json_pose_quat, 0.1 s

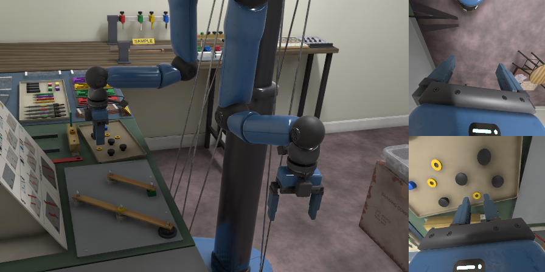R 351 -209 846, 0 0 -100, 7 100 0, 31. L 80 498 938, 0 0 -100, -94 34 0, 94. Base. Camera 754 1192 1604, -45 -77 -45, -88 47 7
{"right": {"position": [0.351, -0.209, 0.846], "rotation": [0.001, -0.036, -0.999, -0.002], "gripper": 0.031}, "left": {"position": [0.080, 0.498, 0.938], "rotation": [0.000, -0.573, 0.820, 0.000], "gripper": 0.094}, "base": [0.000, 0.000, 0.000]}

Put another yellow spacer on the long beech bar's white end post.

{"right": {"position": [0.351, -0.210, 0.844], "rotation": [0.000, -0.036, -0.999, 0.000]}}
